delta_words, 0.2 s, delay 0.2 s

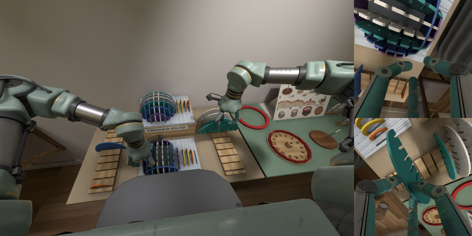R 224 447 371, 0 100 -3, 80 2 60, 26, tips 0 -30 146, 3 2 144, -26 16 147. L -145 522 200, 0 100 -8, 84 -4 -54, 31, tips 0 31 147, 8 -5 147, -26 -15 147. Base. Camera 682, 0 75 66, 100 0 0

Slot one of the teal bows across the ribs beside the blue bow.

R left 88 up 22 near 99 tipnear 4 close 3t500501500i497499498m501501500 L left 101 up 1 near 1 tipaway 2 cw 20 open 1t500500500i500500500m500500500 B500500500
